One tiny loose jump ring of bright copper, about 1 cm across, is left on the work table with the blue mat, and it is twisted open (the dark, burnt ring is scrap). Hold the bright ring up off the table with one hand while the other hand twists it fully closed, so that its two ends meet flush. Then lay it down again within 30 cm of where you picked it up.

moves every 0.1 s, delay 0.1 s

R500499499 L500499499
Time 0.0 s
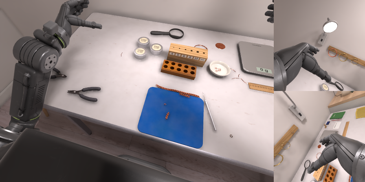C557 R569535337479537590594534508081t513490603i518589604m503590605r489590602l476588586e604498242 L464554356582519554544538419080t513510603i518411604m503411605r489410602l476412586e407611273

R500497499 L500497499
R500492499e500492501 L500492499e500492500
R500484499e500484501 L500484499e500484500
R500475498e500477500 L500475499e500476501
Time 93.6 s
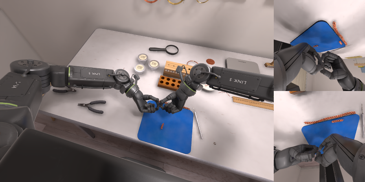C558 R523624308409523466528595487000t514532590i516546592m506537562r492534555l482533550e603561273 L524624309593479469500416555000t514466591i516457592m506463558r492465551l482466546e419580311

Rt500503500
Rt500500499i500499499
Rt500502498i500497498m500500499r500500499l500500499
Rt501503497m500500497r500500497l500500498
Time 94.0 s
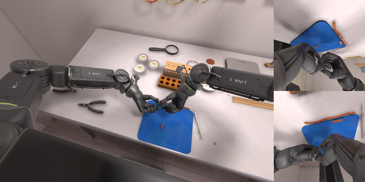C558 R523624308409523466528595487000t514533591i516544592m506537562r491534555l482533550e603561273 L524624309593479469500416555000t514466591i516457592m506463558r492465551l482466546e419580311

Rt501504498i501496498
Rm500500497l501500498
Rt500502499i500498499m500500497r500500498l501500498
Rr500500498
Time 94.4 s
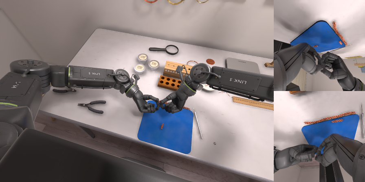C558 R523624308409523466528595487000t515533590i516544591m506537559r492534552l482533547e603561273 L524624309593479469500416555000t514466591i516457592m506463558r492465551l482466546e419580311

Rr500501498l500501499
Lt501498499
Lt500499500i500501500
Lt500501500i500499500
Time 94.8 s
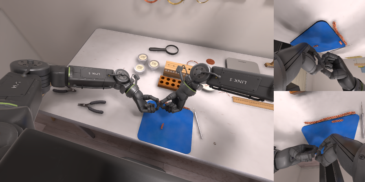C558 R523624308409523466528595487000t514533590i516544591m506537557r492535550l482534546e603561273 L524624309593479469500416555000t515466591i516457592m506463558r492465551l482466546e419580311

Lt500502500i500498500
Lt500503500i500497500
Lt500503500i499497500
Lt500506500i499493500m500500501r500500501l500500501
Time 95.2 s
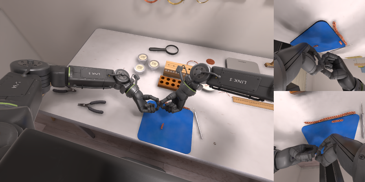C558 R523624308409523466528595487000t514533590i516543591m506537557r492535550l482534546e603561273 L524624309593479469500416555000t514469591i516455592m506463558r492465551l482466546e419580311

Lm500500502r500500502l500501502
Lt500503500m500501503r500501502
Lr500501502l500501502
Lm500500502
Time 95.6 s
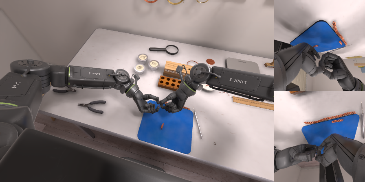C558 R523624308409523466528595487000t514533590i516544591m506537557r492535550l482534546e603561273 L524624309593479469500416555004t514473591i515448592m506464561r492467554l482467549e419580311

Lm500499502r500500502l500500502
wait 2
L498500500
L495500500499499500500
L493501499498493499500
L493501496496487498500
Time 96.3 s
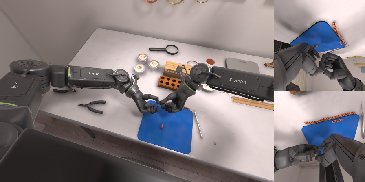C558 R523624308409523466528595487000t514533590i516544591m506537557r492535550l482534546e603561273 L523624309593479470499417555005t514473591i515448592m506463562r492466555l482467550e417580310

L493502494495482497500
L493502493494480497500
L493502493493480496500
L494501493493480496500
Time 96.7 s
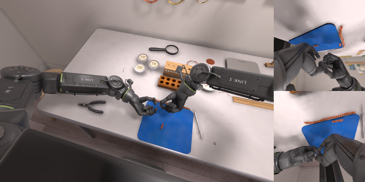C558 R523624308409523466528595487000t514533590i516543591m506537557r492535550l482534546e603561273 L521625308596475491485421559005t514473591i515448592m506463562r492466555l482467550e410583304

L494502493494480496500
L494502494494480497500
L494502494494480497500
L495501494494481497500
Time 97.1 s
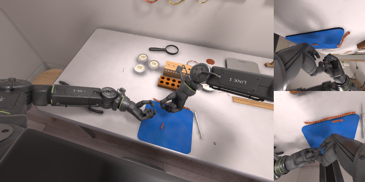C558 R523624308409523466528595487000t514533590i516544591m506537557r492535550l482534546e603561273 L519625307594471516467426559005t514473591i515448592m506463562r492466555l482467550e404588295

L496501495496487498500
L498500497498493499500
hold
hold
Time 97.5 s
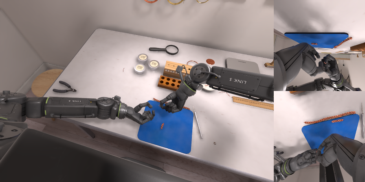C558 R523624308409523466528595487000t514533590i516544591m506537557r492535550l482534546e603561274 L517626307590470531457430557005t514473591i515448592m506463562r492466555l482467550e401591290

hold
hold
Lt500502503i499496504
Lt500512511i497485512
Lt499525514i497471513
